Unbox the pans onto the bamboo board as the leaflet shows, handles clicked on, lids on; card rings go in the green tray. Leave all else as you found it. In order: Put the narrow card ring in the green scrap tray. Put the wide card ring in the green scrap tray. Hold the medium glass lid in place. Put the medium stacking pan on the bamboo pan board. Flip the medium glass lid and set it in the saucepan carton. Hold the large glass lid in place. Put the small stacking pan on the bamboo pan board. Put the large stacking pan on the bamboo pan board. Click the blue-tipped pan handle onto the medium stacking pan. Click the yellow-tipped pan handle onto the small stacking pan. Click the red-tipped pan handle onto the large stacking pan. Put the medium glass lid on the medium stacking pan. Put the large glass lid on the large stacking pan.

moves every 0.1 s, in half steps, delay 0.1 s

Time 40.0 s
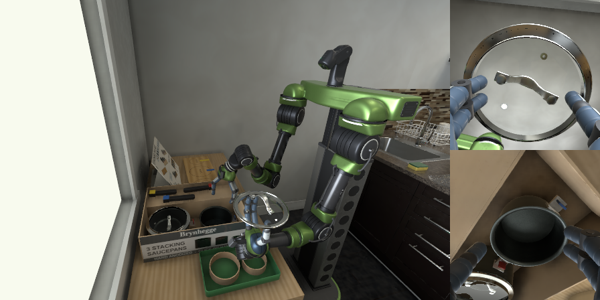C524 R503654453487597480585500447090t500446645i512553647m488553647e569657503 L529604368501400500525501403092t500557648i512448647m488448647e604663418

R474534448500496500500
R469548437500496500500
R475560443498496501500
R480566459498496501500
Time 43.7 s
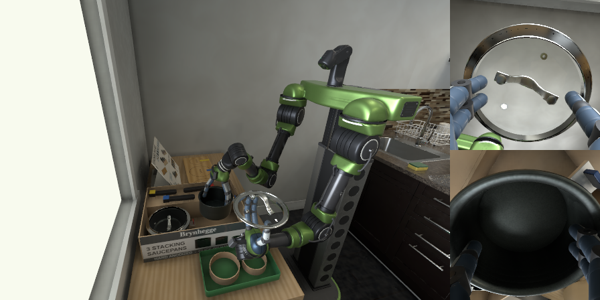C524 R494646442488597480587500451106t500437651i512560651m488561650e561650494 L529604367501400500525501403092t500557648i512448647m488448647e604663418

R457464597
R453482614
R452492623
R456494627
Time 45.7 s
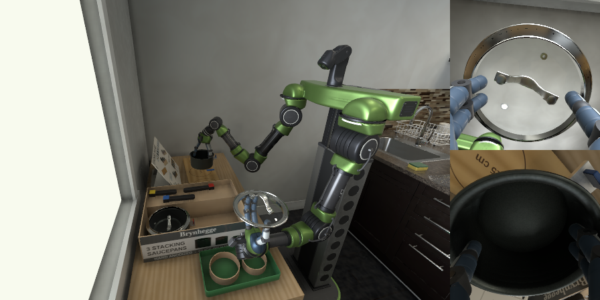C524 R467649557489597479588500453106t500437651i512560651m488560650e551653543 L529604368501400500525500403092t500557648i512448647m488448647e604663418

R478538606
R481550582
R487560559
R493566532
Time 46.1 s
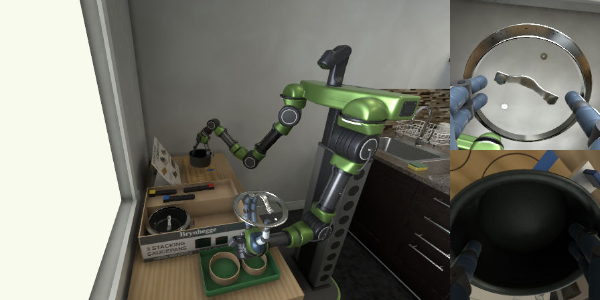C524 R462658575489597479588500453106t500437651i512560651m488560650e550651551 L528604368501400500525500403092t500557648i512448647m488448647e604663418

R499564514
R503550503
R504534499
hold
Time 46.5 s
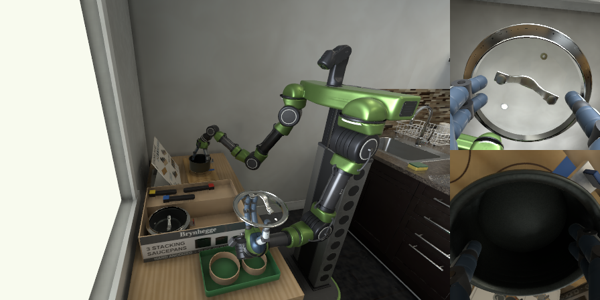C524 R461670579489597479588500453106t500437650i512560651m488560650e554653551 L528604368501400500525500403092t500557648i512448647m488448647e604663418

R503502497
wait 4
R503494497
hold
R503492497
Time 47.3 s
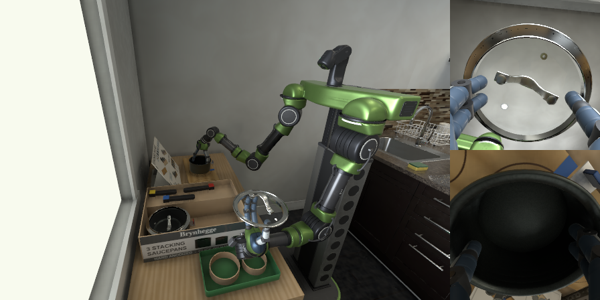C524 R461672578489597479588500453106t500437651i512560651m488560650e555654550 L528604368501400500525500403092t500557648i512448647m488448647e604663418

hold
hold
hold
R504496499
R506498500
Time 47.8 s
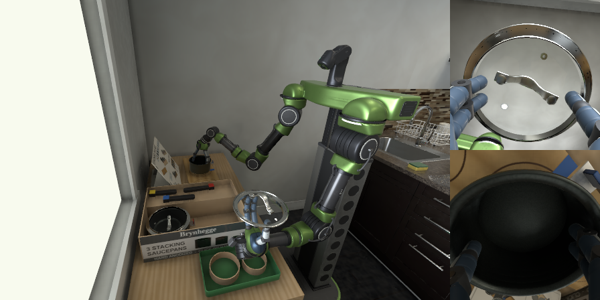C524 R461671578489597479588500453106t500437651i512560651m488560650e555654550 L528604368501400500525500403092t500557648i512448647m488448647e604663418

R508502501
R508506501
R507508499
R504508499
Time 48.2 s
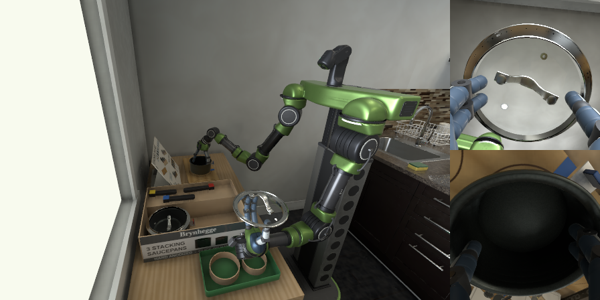C524 R462673578489597479588500453106t500437651i512560651m488560650e556654550 L528604368501400500525500403092t500557648i512448647m488448647e604663418

R502506499
R502506499
R503510500t500481491i500517494m500513497
R503494500t500479491i500522492m500517495
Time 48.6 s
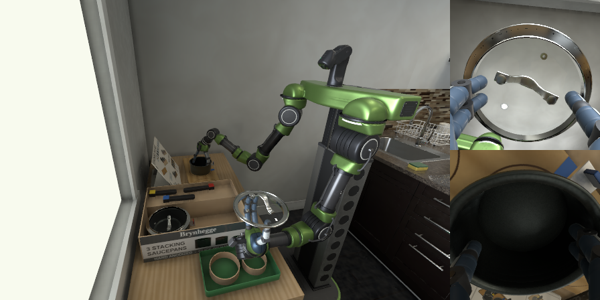C524 R462674578489597479588500453106t500437651i512560651m488560650e556655549 L529604368501400500525500403092t500557648i512448647m488448647e604663418

Rt500476489m500521493
Rt500470486m500521492
Ri500521492m500521492
hold
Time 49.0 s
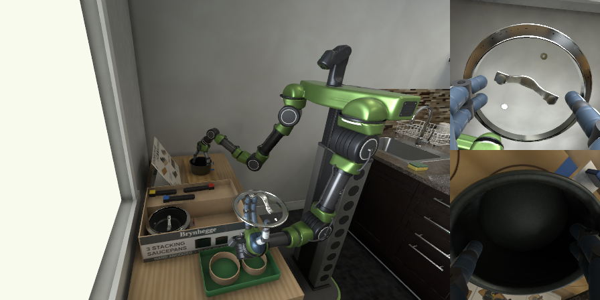C524 R462674578489597479588500453106t500438650i512561651m488561650e556655549 L528604368501400500525500403092t500557648i512448647m488448647e604663418

hold
Rt500497496i500504496m500501497
Rt500500496i500501496m500497497
Rt500502496i500500495m500496497
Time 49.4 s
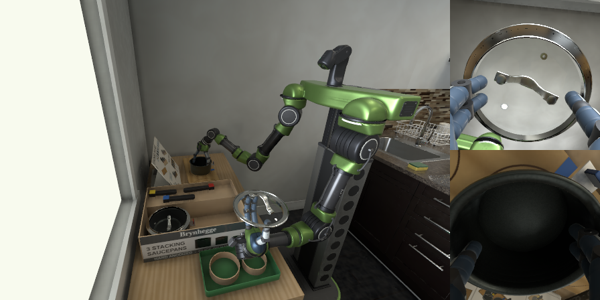C524 R462674578489597479588500453104t500439648i512559650m488561648e556655549 L528604368501400500525500403092t500557648i512448647m488448647e604663418

Rt500505498i500497497m500492499
Rt500509499i500494498m500489500
R503502500t500511500i500490499m500488500
Rt500511500i500489500m500488500
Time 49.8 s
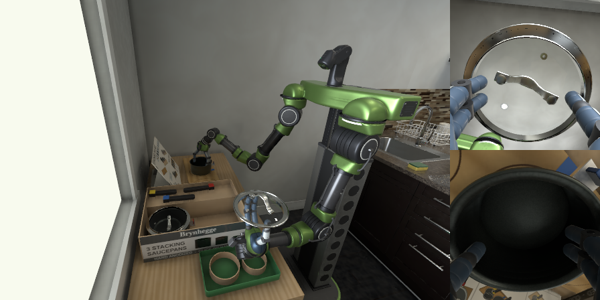C524 R462674578489597479588500453088t500446646i512553647m488551647e556655549 L529604368501400500525500403092t500557648i512448647m488448647e604663418

Rt500511500i500488500m500489500
Rt500511500i500488500m500488500
Rt500511500i500488500m500488500
Rt500512500i500488500m500488500
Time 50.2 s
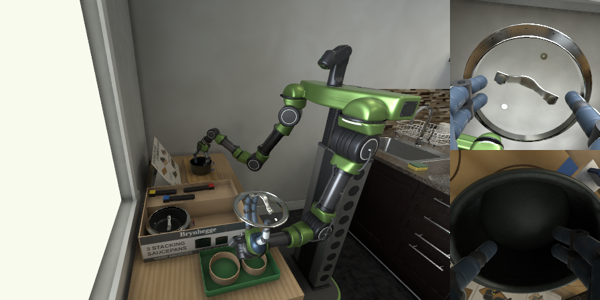C524 R462674578489597479588500453060t500460646i512538647m488536647e556655549 L529604368501400500525500403092t500557648i512448647m488448647e604663418

Rt500512500i500488500m500488500
Rt500511500i500494500m500494500
Rt500506500i500495500m500495500
Rt500505498i500496499m500495499
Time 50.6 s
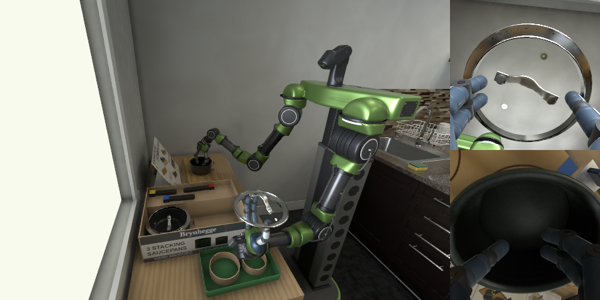C524 R462674578489597479588500453034t500474646i512527647m488525647e556655549 L529604368501400500525500403092t500557648i512448647m488448647e604663418

Rt500514495i500487497m500487497
R502488499t500501500i500498500m500500499
R503470497m500504501
R503444495
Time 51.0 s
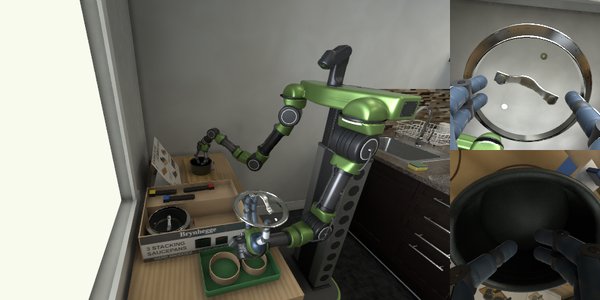C524 R462673578489597479588500453022t500481644i512520646m488519645e556655549 L529604368501400500525500403092t500557648i512448647m488448647e604663418

R504420486500498500500t500497501m500503501
R507410465500496500500
R509418434502494499500
R514436403503490500500
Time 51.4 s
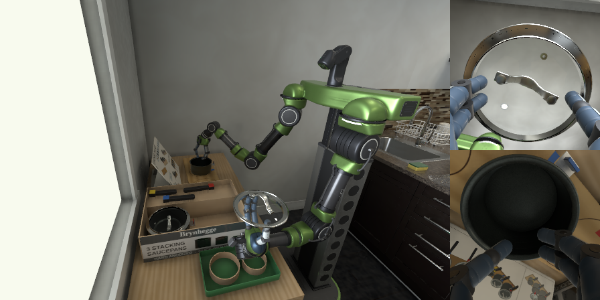C524 R463658572489597479589501455030t500476646i512523646m488523647e551652549 L529604368501400500525500403092t500557648i512448647m488448647e604663418

R516452378503488500500
R517462367503486500500
R518466361502486499500
R518466361502486499500
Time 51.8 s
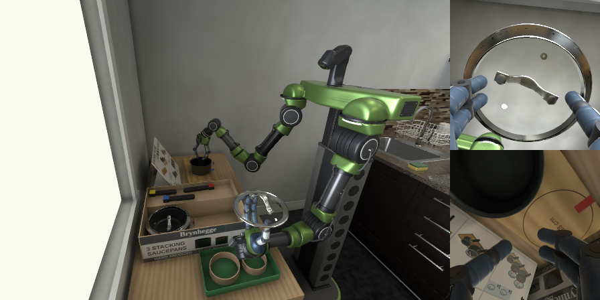C524 R465651552490598481592502461030t500476646i512523646m488523647e551653543 L529604368501400500525501403092t500557648i512448647m488448647e604663418

R516464362503486500500
R516462362503486500500
R516460362503484500500
R516460362503484500500
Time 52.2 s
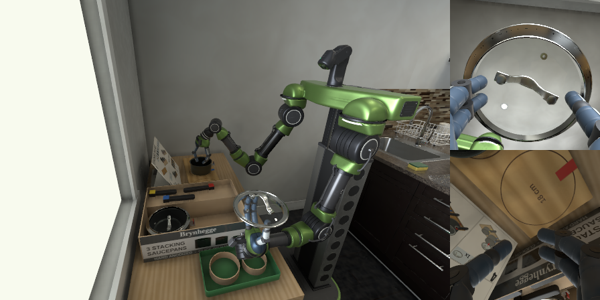C524 R468644527491598482595503469030t500476646i512523646m488523647e549653533 L529604368501400500525501403092t500557648i512448647m488448647e604663418

R516458365503484500500
R516456365502482499500
R516454365502482499500
R516452365503482500500
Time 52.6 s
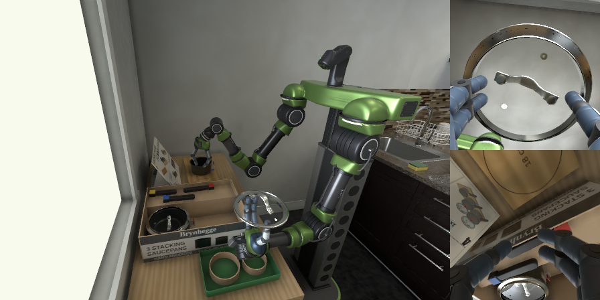C524 R471637501493598483598503480030t500476646i512523646m488523647e546650522 L529604368501400500525501403092t500557648i512448647m488448647e604663418

R517452367504482499500
R518450368504480499500
R523448370503480500500
R524444371504480502500
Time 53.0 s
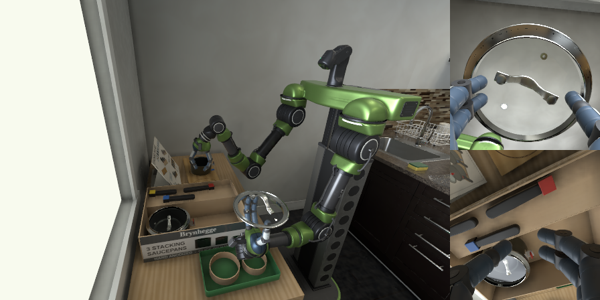C524 R474628477496599486600503492030t500476646i512523646m488523647e541644507 L529604368501400500525501403092t500557648i512448647m488448647e604663418

R525442373504480502500
R528440373504478502500
R531440373503478500500
R535438378503478500500
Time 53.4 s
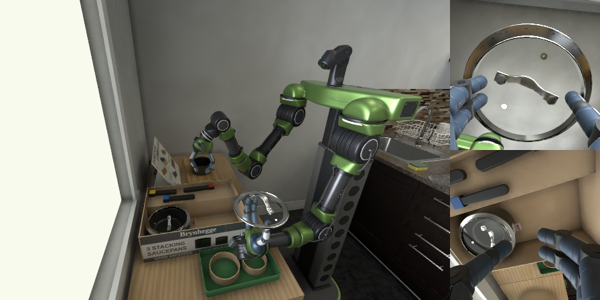C524 R478618453497599489600504505030t500476646i512523646m488523647e539635492 L529604368501400499525501403092t500557648i512448647m488448647e604663418

R539436380504478499500
R543434381506478500500
R550434383504478502500
R554434388504478502500
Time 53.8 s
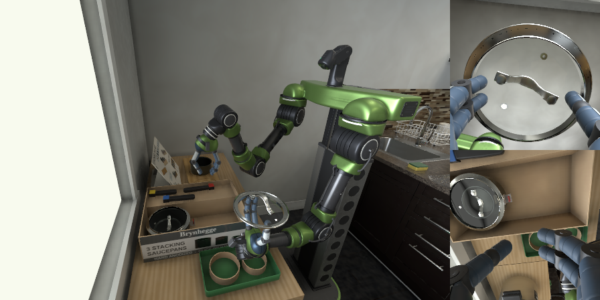C524 R486606430499600492598503519030t500476646i512523646m488523647e539622477 L529604367501400499525501403092t500557648i512448647m488448647e604663418

R558434389503478500500
R562434391503478500500
R569434393503480500500
R574436396503480500500
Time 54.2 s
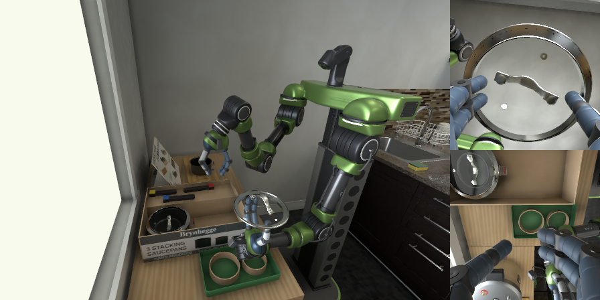C524 R496595409499600495594502533030t500476646i512523646m488523647e544609463 L529604367501400499525501403092t500557648i512448647m488448647e604663418

R577436399503480500500
R581438401503480500500
R585438403503482500500
R586442407503482500500
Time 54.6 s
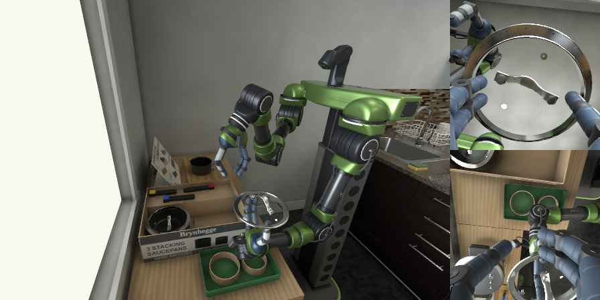C524 R510583390500600498589501545030t500476646i512523646m488523647e552594452 L529604367501400499525501403092t500557648i512448647m488448647e604663418

R586444413501484502500
R575454428501486502500
R557464446501490502500
R535478470500494500500
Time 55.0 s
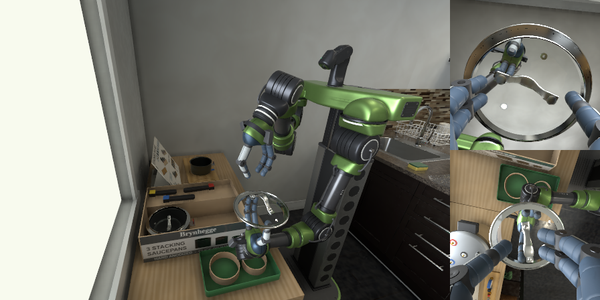C524 R525574374499600500585500553030t500476646i512523646m488523647e562578444 L529604367501400499525501403092t500557648i512448647m488448647e604663418

R516488488
hold
hold
hold
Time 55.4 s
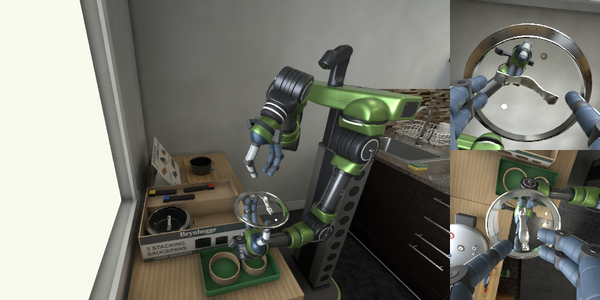C524 R528572371500600500584500555030t500476646i512523646m488523647e565572443 L529604368501400500525501403092t500557648i512448647m488448647e604663418

hold
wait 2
R501500507
R502500509
hold
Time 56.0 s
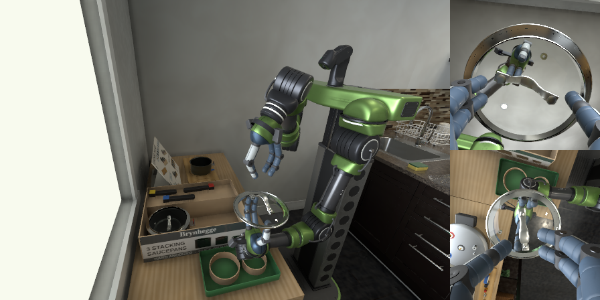C524 R528572371500600500584500555030t500476646i512523646m488523647e565573443 L529604367501400500525501403092t500557648i512448647m488448647e604663418

hold
hold
R503512497
R505528490500498500500
R507550484
